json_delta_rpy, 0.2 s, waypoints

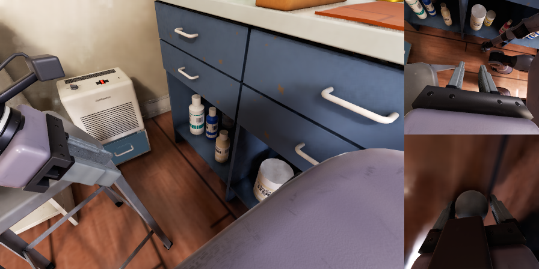R 192 -380 26, 15 -14 -98, 35 -92 19, 82. L 368 -29 708, -1 -57 -82, -100 1 0, 34. Head -35 42. Camera 127 -48 946, 61 -43 -67, -57 -82 0

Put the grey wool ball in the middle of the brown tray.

{"right": {"position": {"x": 0.3, "y": 0.4, "z": -0.3}, "grip": 0.57}}
